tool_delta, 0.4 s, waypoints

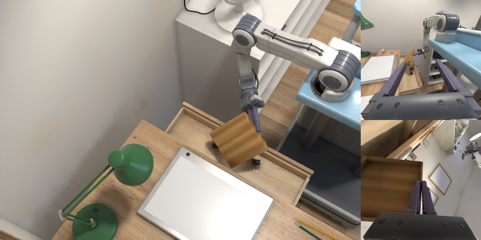R 224 1413 662, 9 -7 -99, 68 -72 11, 5. L 553 1217 396, -65 18 74, 73 -13 67, 80. Camera 1630, -4 89 45, 100 5 0

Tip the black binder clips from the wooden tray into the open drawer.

R464500450485535482495 L500500500
